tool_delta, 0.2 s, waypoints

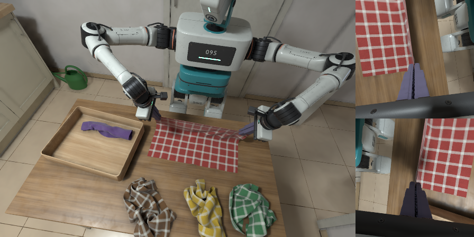R -53 673 502, 26 93 25, -16 30 -94, 2. L 333 673 434, -16 94 31, 16 -29 94, 2. Base. Camera 800, 5 80 59, 100 -6 0

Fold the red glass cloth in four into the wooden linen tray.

R499522497502500500499 L500480497498500499498 B500500500
